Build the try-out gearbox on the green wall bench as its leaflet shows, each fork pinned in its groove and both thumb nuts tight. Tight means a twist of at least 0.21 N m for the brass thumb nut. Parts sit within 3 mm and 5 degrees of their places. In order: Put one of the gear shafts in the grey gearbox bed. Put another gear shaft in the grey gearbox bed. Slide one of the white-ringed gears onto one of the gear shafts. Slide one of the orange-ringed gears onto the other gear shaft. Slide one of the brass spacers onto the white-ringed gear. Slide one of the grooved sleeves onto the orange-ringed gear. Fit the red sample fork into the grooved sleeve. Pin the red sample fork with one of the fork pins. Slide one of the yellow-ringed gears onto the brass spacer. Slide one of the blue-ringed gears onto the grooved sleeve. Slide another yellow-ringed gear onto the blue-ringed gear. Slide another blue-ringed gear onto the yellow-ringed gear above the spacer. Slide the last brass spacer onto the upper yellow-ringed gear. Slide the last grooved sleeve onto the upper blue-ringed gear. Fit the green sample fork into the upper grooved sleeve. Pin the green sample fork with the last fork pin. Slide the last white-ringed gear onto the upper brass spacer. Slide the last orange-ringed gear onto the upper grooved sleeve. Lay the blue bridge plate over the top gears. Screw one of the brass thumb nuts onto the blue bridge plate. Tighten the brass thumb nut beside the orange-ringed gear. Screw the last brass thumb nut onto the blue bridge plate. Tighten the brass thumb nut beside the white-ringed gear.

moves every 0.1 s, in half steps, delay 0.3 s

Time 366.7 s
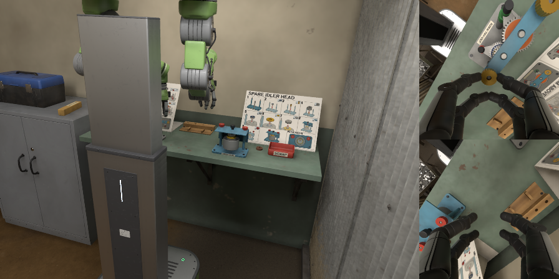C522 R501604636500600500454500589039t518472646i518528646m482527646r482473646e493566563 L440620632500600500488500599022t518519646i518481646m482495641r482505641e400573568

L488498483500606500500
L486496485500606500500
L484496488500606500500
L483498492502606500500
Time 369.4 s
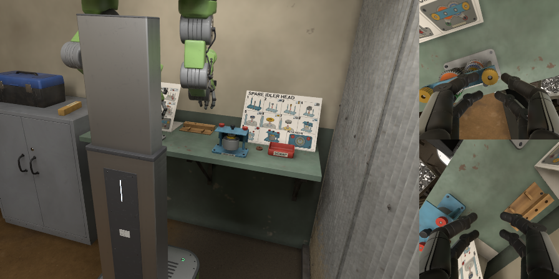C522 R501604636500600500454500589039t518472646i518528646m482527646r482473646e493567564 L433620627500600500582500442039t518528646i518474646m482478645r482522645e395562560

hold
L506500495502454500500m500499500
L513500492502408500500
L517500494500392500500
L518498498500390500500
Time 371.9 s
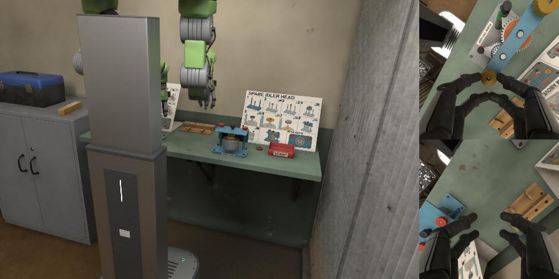C522 R501604636500600500454500589039t518472646i518528646m482527646r482473646e493567564 L440620632500600500472500596023t519519646i518480646m482495641r482506641e400573568

L494498483500608500500
L496498482500604498500
L500498482498576498500
L506498483498546500500i501530484
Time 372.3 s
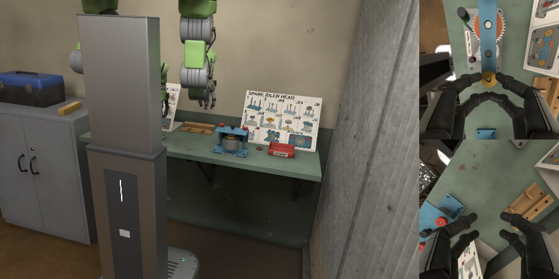C522 R501604636500600500454500589039t518472646i518528646m482527646r482473646e493567564 L439620630499600500542500591020t520517646i518481646m482495641r482505642e399570565

L510498481498522500500
hold
hold
hold
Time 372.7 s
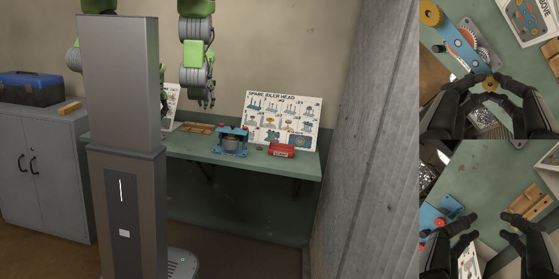C522 R500604637500600499454501589039t518472646i518528646m482527646r482473646e493567563 L436620630499600501585500553010t520513645i518487644m482495641r482505642e397568563

Lt498485493i500521490m500515492r500485492
Lt499495498i500508497m500505498r500495498
Lt500501500i500499500m500499500r500501500
Lt500501500m500499500r500501500
Lt499501500i500499500m500498500r500501500
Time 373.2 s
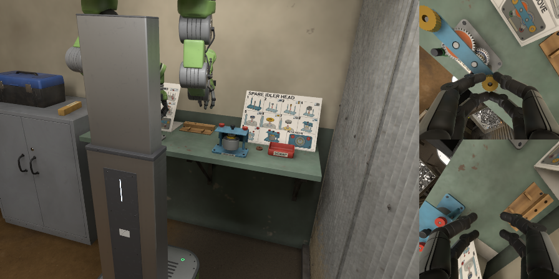C522 R500604636500600500454501589039t518472646i518528646m482527646r482473646e493567563 L436620630499600501586500551010t521513645i518487644m482495641r482506642e397568563

Lt499500499i500501499m500498500r500502500
Lt498502499i500499499m500492501r500508501
Lt498506499i500494500m500486503r500514503
Lt498507499i500493500m500485503r500515503
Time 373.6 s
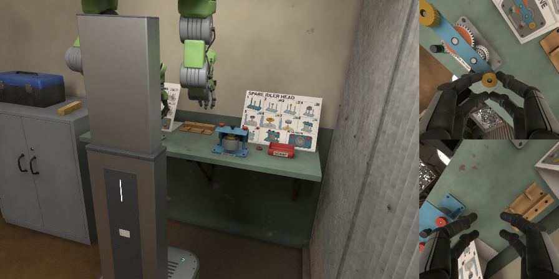C522 R501604636500600500455500589039t518472646i518528646m482527646r482473646e493567563 L438620628500600500586500550023t522520647i518480646m482493642r482508643e397568563

Lt498507500i500493500m500488503
Lt499502501i500498501m500493502r500507502
Lt499499501m500496501r500504501
hold
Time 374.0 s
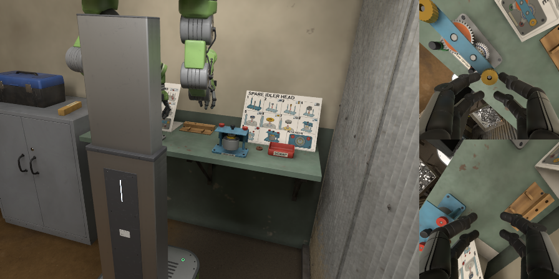C522 R501604636500600500454500589039t518472646i518528646m482527646r482473646e493567563 L438620627500600500586500550033t520525646i518476646m482482644r482519645e397568563

hold
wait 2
L500498500t500498500i500503500m500502500r500498500
Lt500495500i500505500m500504500r500495500
Li500505500
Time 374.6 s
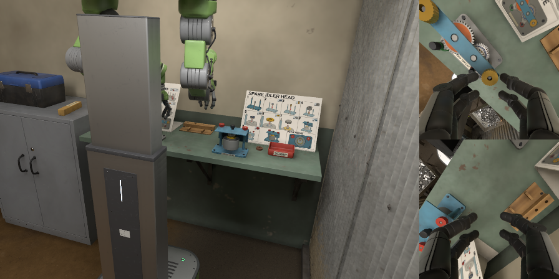C522 R501604636500600500454500589039t518472646i518528646m482527646r482473646e493567564 L438620627500600500586500551037t518526646i518473647m482474646r482526646e397568563

Lt500495500i500505500m500504500r500495500
Lt500495500i500505500m500504500r500495500
Lt501500500i500506500m500504501r500495500
Lt500501500i500501500m500504501r500495500
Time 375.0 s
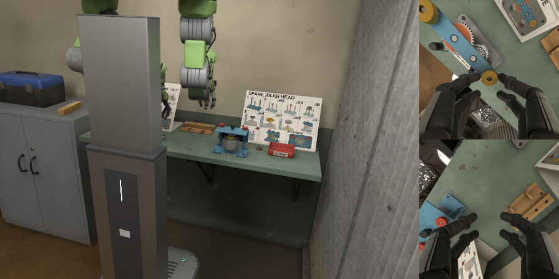C522 R501604636500600500454500589039t518472646i518528646m482527646r482473646e493567564 L438620627500600500586500551027t518522647i518478647m482478646r482521646e397568563

Lm500504500r500495500
Li500500499m500506500r500495500
Lm500506500r500495500
Lm500505500r500495500
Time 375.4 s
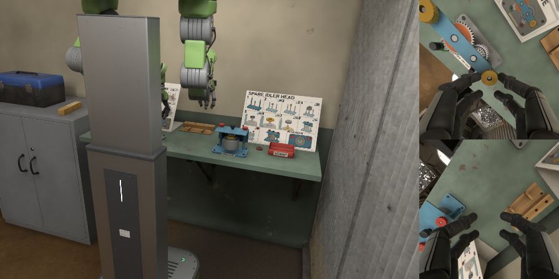C522 R501604636500600500454500589039t518472646i518528646m482527646r482473646e493567564 L438620627500600500586500551027t518522647i518479647m482482647r482516646e397568563

Lm500506500r500495500
Lm500506500r500495500
Lm500506500r500495500
Lm500506500r500495500
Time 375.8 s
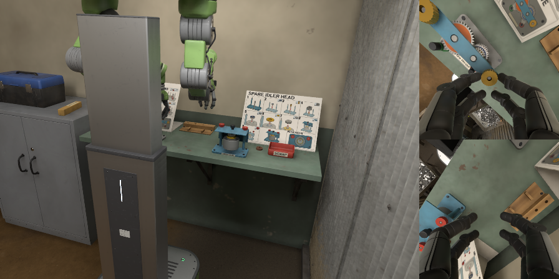C522 R501604636500600500454500589039t518472646i518528646m482527646r482473646e493567564 L438620627500600500586500551027t518522647i518478647m482488647r482510647e397568563

Lt500490497i500514495m500512494r500489494
Lt500481492i500527488m500524485r500477485
Lt500474488i500535482m500532477r500468478
L500498498502502500500t500476489r500470480
L498498496502514500500t500476489i500534482r500470480
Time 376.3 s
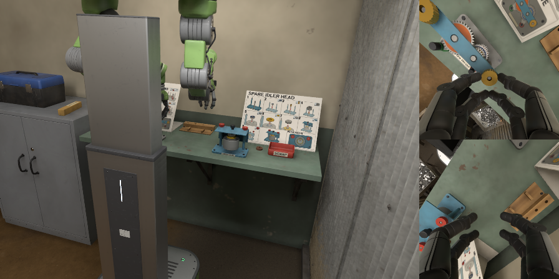C522 R501604636500600500454500589039t518472646i518528646m482527646r482473646e493567564 L438620627500600500586500551023t518520646i518481646m482495646r482505646e397568563

L496498496500528500500
L496498496500532500500
L496498496500530500500
L498498496500520500500
hold
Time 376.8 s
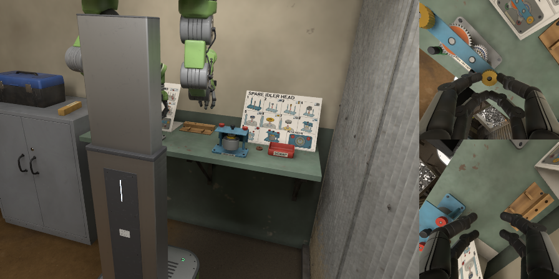C522 R501604636500600500454500589039t518472646i518528646m482527646r482473646e493567564 L437620627500600500591500541022t519519646i518481646m482495645r482505645e397568562

hold
hold
L499498492500514500500
L497498492500528500500
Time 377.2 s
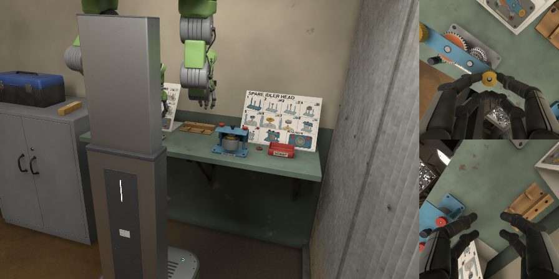C522 R501604636500600500454500589039t518472646i518528646m482527646r482473646e493567564 L437620628500600500596500528021t519519646i518481646m482495645r482505645e397567562

L495498493500532500500
L495498493500530500500
L499498492500520500500
hold
